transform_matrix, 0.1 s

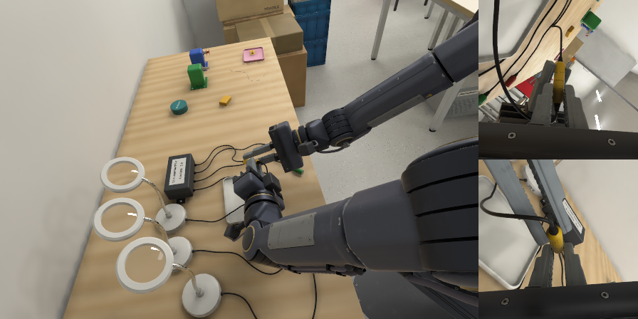R 505 334 75, 56 77 -29, 54 -8 84, 12. L 467 349 95, 81 -54 -23, 46 34 82, 12. Camera 128 578 576, 59 -33 -74, -62 -77 -15
right matrix: -0.625 0.541 0.562 0.505 0.629 -0.078 0.774 0.334 0.463 0.837 -0.292 0.075; gripper: 0.012
left matrix: 0.363 0.460 0.811 0.467 0.771 0.341 -0.538 0.349 -0.524 0.820 -0.231 0.095; gripper: 0.012

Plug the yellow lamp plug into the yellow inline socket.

right matrix: -0.622 0.543 0.564 0.506 0.632 -0.077 0.771 0.333 0.462 0.836 -0.295 0.073; gripper: 0.000
left matrix: 0.366 0.458 0.810 0.466 0.768 0.342 -0.541 0.349 -0.525 0.820 -0.226 0.096; gripper: 0.000
